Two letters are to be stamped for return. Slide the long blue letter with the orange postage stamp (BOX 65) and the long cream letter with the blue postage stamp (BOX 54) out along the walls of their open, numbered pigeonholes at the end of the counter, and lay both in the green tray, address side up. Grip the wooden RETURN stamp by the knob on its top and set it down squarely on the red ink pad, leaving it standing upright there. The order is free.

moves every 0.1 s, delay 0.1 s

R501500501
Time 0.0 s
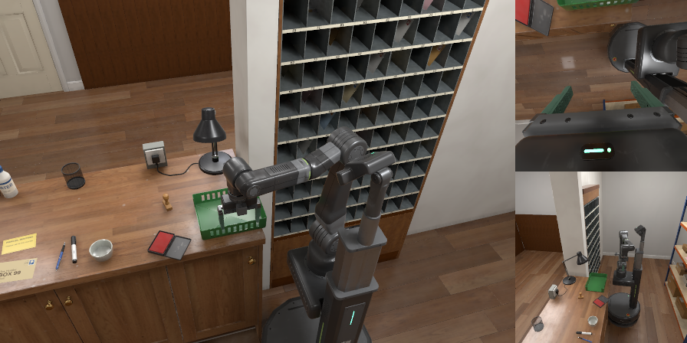C541 R489779493500600500597500526110e576719524

R498501504
R493502508500500500493
R485504516500499500500
R476508525501498499486
R466511535501498499500
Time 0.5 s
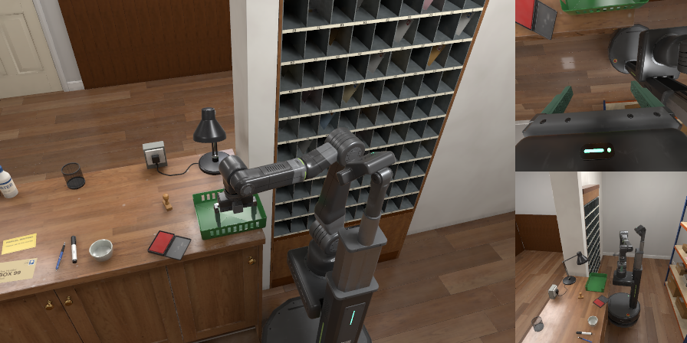C541 R483781499501600501596499528110e572719521

R458513542500498499479
R455514547500498500500
R454515548501497500493
R454516548501497500500
R454516548500497500493
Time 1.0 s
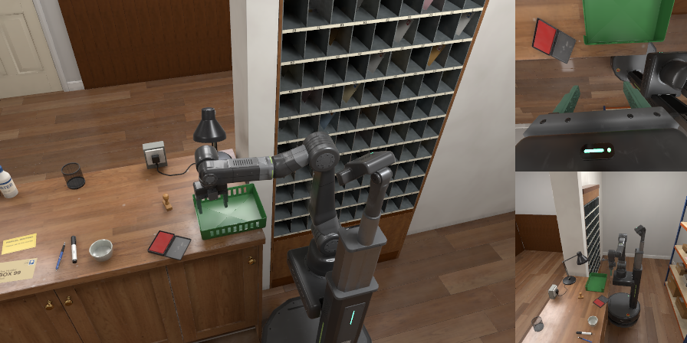C541 R459789523503600501595497532082e549722519

R454516548500497500500
R454515548501496501493
R454516548501496502500
R455517548500496502493
R455519547500496501500
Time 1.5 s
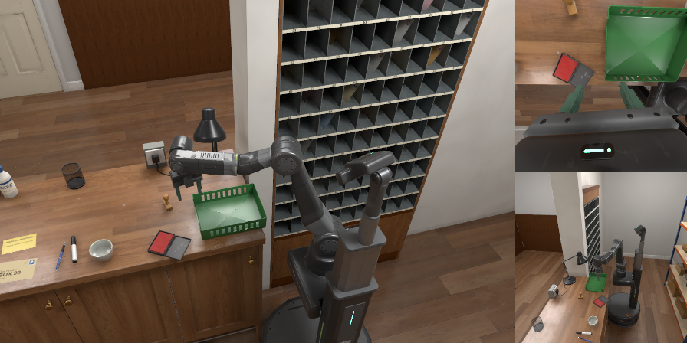C541 R434798548502600501592498538061e523732526

R455519547501496501500
R456521546501496502500
R458524546500496503500
R463527540500496502500
R471529530500496501500
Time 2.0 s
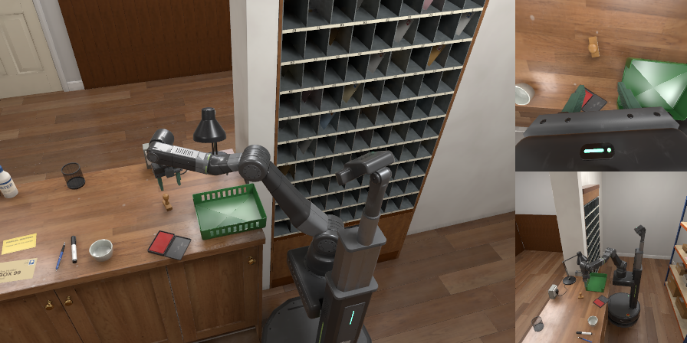C541 R411811573500600500589500545061e497752538

R480525519500497501500
R489517511500498500500
R496509505
R499503501500499500500
hold
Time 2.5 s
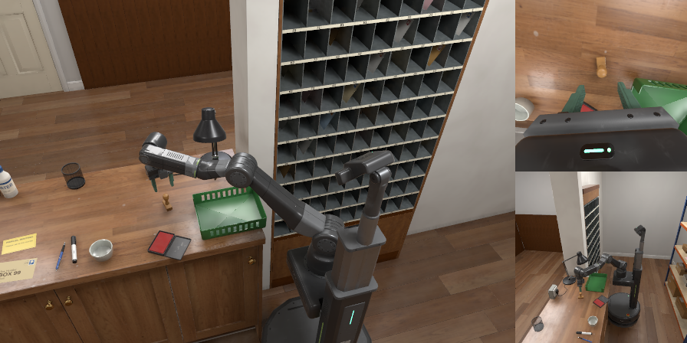C541 R405819579500600500588500548061e490762542

hold
hold
hold
R502499499
R503498498
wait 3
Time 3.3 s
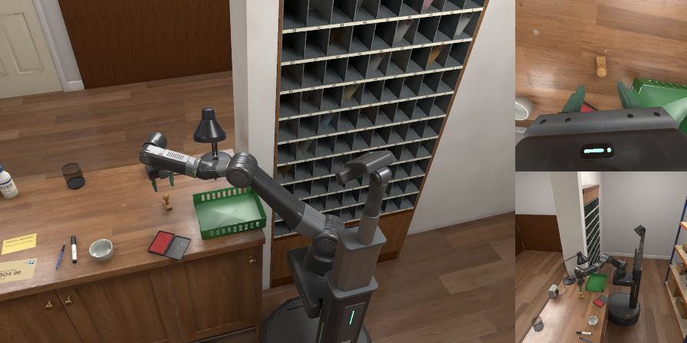C541 R405819578500600500587500549061e490761542

R501504502
R500511505500500501496
R500522506
R500530506500500500491
R500534503
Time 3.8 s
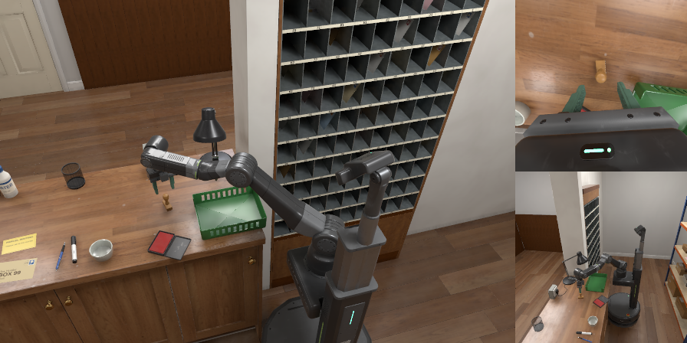C541 R405828581500600500587500548052e489763543

R500533501
R501525499
R501516499500500500460
R501507499500500501460
R501502500500500501469
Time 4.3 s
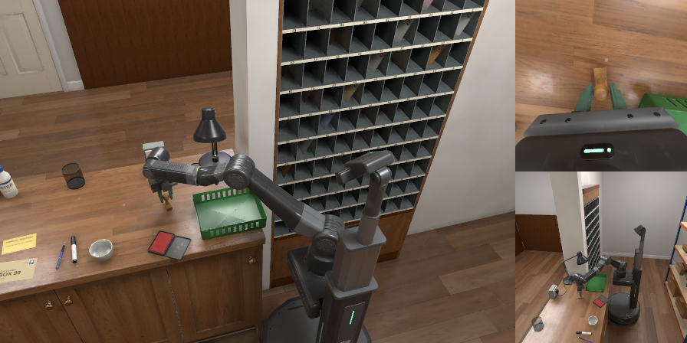C541 R404840581500600500587500548026e488765543

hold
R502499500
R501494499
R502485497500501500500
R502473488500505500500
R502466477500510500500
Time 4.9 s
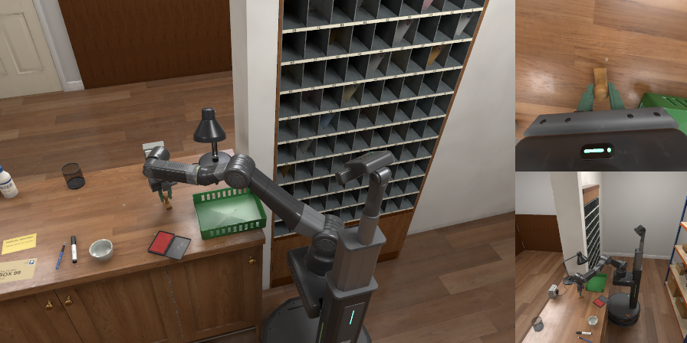C541 R405836580500600500588500547026e489763542

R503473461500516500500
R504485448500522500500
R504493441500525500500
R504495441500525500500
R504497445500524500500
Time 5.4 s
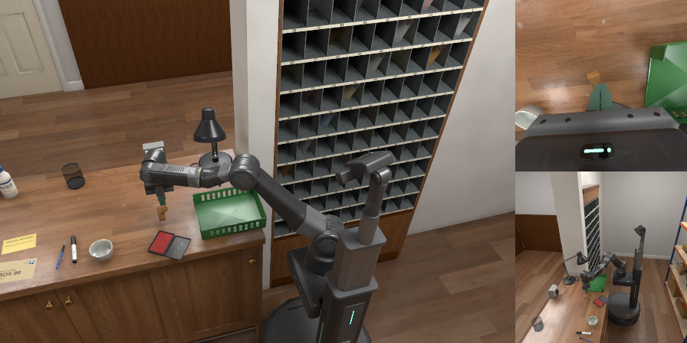C541 R406826556500600500599500513000e495754529

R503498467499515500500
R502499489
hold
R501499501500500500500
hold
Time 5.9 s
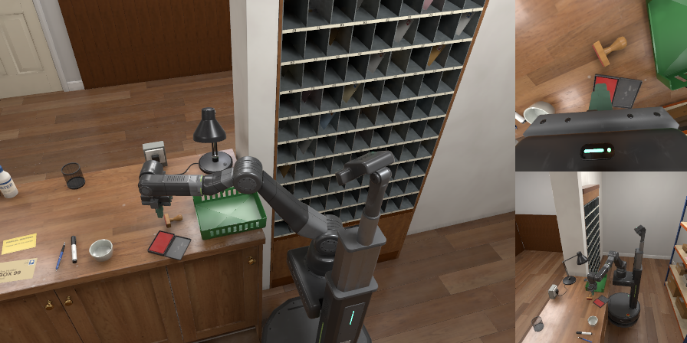C541 R406826544500600500600500495000e496752525

hold
R503500502500503500510
R505501504500508500516
R507502508500515500500
R510504511500522500531
